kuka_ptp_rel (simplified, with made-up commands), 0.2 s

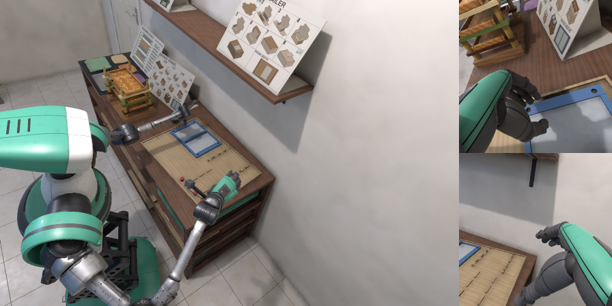R joints 63 51 -45 110 -100 47 -150, 530 -54 393, 11 64 -77, 84 36 41, 96, tips 15 -12 123, 21 106 124, 4 106 125, -13 107 122, -28 104 102. L joints 38 40 -1 58 -7 -92 109, 488 657 107, 26 17 -95, 57 -82 1, 34, tips 15 -22 124, 21 -71 126, 4 -71 125, -12 -72 121, -27 -74 109. Torso joints 299. Base. Camera 305 -609 1191, 27 64 -72, 95 -27 12

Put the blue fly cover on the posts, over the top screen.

L: PTP_REL {A1 -0.04, A2 0.01, A3 0.02, A4 0.07, A5 0.01, A6 -0.03, A7 0.00}
L: GRIP(34.4)
SET_base({forward -2.3, left 12.7, turn_left -4.90})
